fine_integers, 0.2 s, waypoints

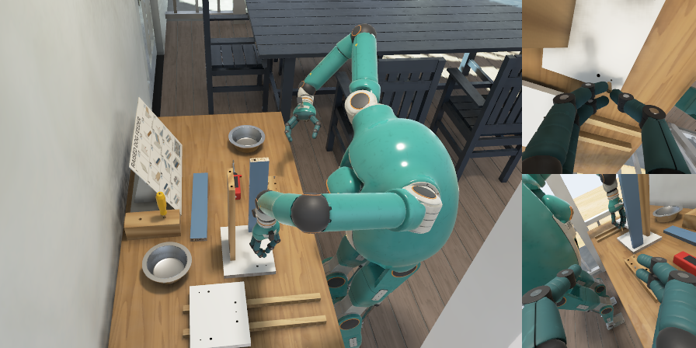R 204 -346 232, 25 92 -30, 90 -33 -28, 79, tips 0 -49 145, 12 48 147, -12 48 147. L 399 76 98, -1 0 -100, -95 -31 1, 1, tips 0 10 145, 12 -9 147, -12 -7 146. Base. Camera 573 957 1283, -12 -72 -68, -99 13 4
20356,-34631,23201,-17684,-9763,-10234,7930,0,-4872,14516,1152,4777,14671,-1152,4759,14661,39949,7571,9797,25381,-18445,-116,89,0,973,14548,1152,-938,14667,-1151,-713,14610,0,0,0

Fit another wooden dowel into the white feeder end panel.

20351,-34624,23193,-17682,-9762,-10231,8031,0,-4955,14505,1151,4824,14658,-1152,4825,14654,40951,7880,8202,25507,-18267,-95,0,0,868,14501,1151,-770,14664,-1151,-724,14606,8,1,1
